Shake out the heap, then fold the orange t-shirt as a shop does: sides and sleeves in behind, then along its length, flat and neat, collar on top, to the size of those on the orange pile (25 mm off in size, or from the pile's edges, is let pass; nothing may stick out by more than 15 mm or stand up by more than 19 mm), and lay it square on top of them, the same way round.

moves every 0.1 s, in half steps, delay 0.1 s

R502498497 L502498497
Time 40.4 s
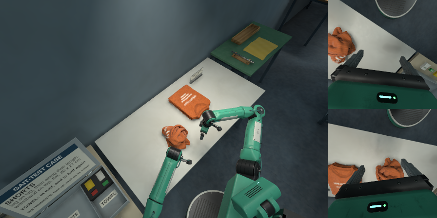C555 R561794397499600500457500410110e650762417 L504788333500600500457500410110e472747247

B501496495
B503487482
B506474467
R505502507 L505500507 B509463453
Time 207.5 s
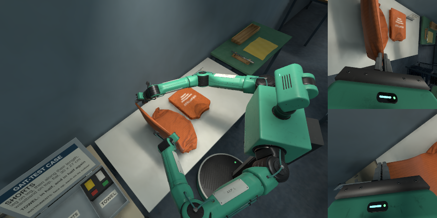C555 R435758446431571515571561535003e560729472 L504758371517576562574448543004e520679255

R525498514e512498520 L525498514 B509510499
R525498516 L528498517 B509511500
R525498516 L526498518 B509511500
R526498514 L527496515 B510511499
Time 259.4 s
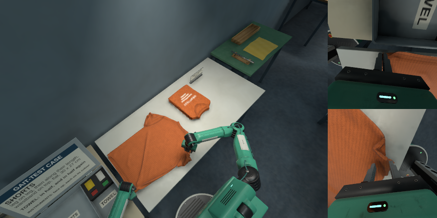C555 R534836376500600500589500454040e622797400 L429847300500600500437500578004e419761213

R495498470503530500500
R493498469501530501500
R493498469500528500500
R494498468500526500500
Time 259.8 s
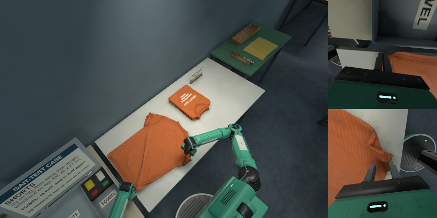C555 R532836370500600501575501434040e618800400 L429847300500600500437500578004e419761213

R495498470500524500500
R495498473500522500500
R496498475500520500500
R495498476500516500500e481532488
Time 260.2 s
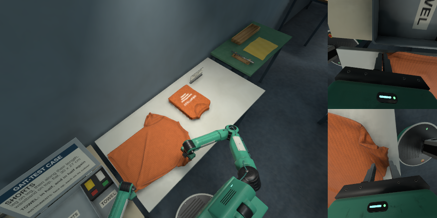C555 R530836364500600501562500422040e613803399 L429847300500600500437500578004e419761213

R495498479500512500500e477566468
R498500485500510500500e481576461
R501500490500508500500e487552469
Re494526483
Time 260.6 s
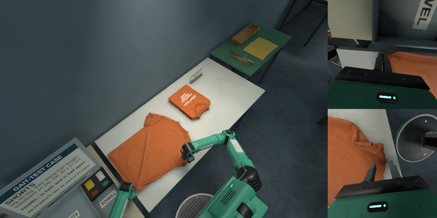C555 R529836360500600500555500416040e609816392 L429847300500600500437500578004e419761213

hold
hold
hold
R500504497501496501496e500494506
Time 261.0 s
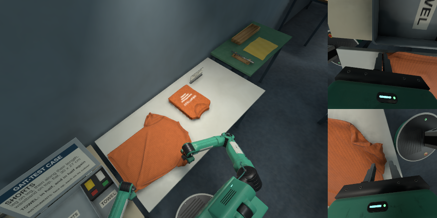C555 R529836360500600500554500416040e609817391 L429847300500600500437500578004e419761213

R498510493503492503500e503488508
R497518492504486504500e505484510
R495524493507480507500e507490507
R495532493509478508500e510500501
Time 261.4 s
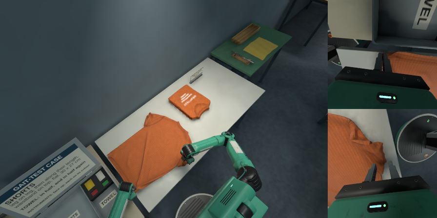C555 R528839358498600503561504421036e610814393 L429847300500600500437500578004e419761213

R495536493507478507500
R498538496506486505500
R500538497
R501534499
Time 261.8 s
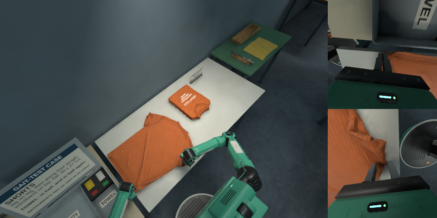C555 R527847357493599508570511429036e613816392 L429847300500600500437500578004e419761213

R500530500
R500522500500500500500
R503514500
R503506500
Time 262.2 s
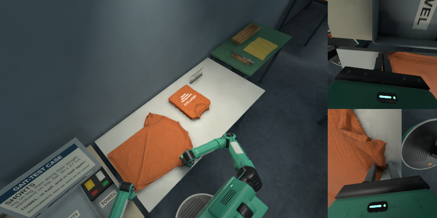C555 R527854358493599508570511429036e614818390 L429847300500600500437500578004e419761213

hold
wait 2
R501500499
R501502499500500500489
hold
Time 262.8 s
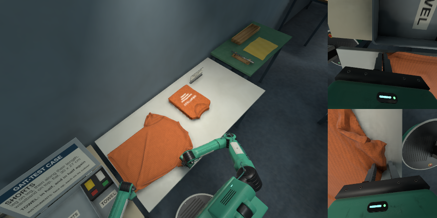C555 R527854358493599508570511429036e614818390 L429847300500600500437500578004e419761213

hold
hold
R501500499500500500490
R501502499
